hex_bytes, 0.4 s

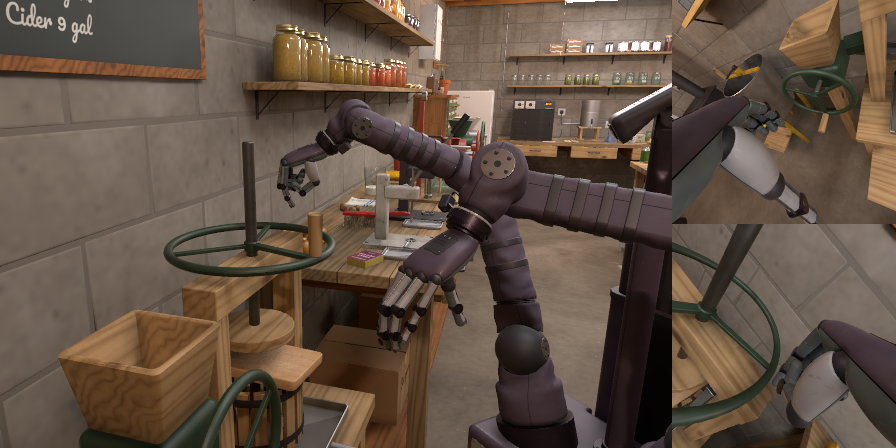R -102 253 1217, -19 98 8, -98 -18 -5, 0, tips 22 46 89, 16 43 141, 7 35 80, -9 32 70, -22 31 63. L 132 334 700, 0 100 0, 89 0 46, 114, tips 15 24 137, 21 -109 141, 4 -109 141, -13 -110 136, -28 -111 118. Camera 776, 0 24 97, 100 0 0

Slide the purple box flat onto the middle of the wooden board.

45C61D98297660FA2AFFF8008008008008008008008008008008008008008008007FF7FF8008008007FF000800800800800800800800800800800800800800800800
